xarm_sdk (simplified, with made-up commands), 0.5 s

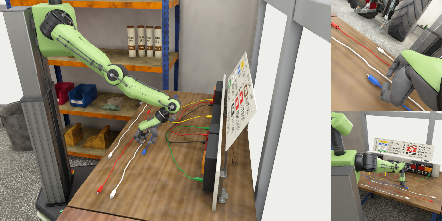R 426 -426 29, -13 -11 -98, -98 16 11, 7, tips 18 31 106, 18 63 108, 6 43 74, -10 40 66. Base. Camera 360 -1453 697, 14 89 -44, 99 -16 0
arm.set_servo_cartesian([426.3, -426.4, 29.0, 173.4, -7.5, -98.7])
arm.set_gripper_position(60)
arm.move_thumb(17.5, 31.3, 106.0)
arm.move_index(18.0, 62.8, 107.9)
arm.move_middle(6.3, 43.4, 74.1)
arm.move_ring(-10.4, 40.0, 65.9)
base.move(0.0, 0.0, 0.0)

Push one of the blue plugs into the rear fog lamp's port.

arm.set_servo_cartesian([423.3, -424.5, 26.6, 172.8, -7.9, -99.4])
arm.set_gripper_position(59)
arm.move_thumb(17.6, 31.2, 106.1)
arm.move_index(18.0, 62.8, 107.8)
arm.move_middle(6.3, 43.4, 74.2)
arm.move_ring(-10.4, 40.4, 65.8)
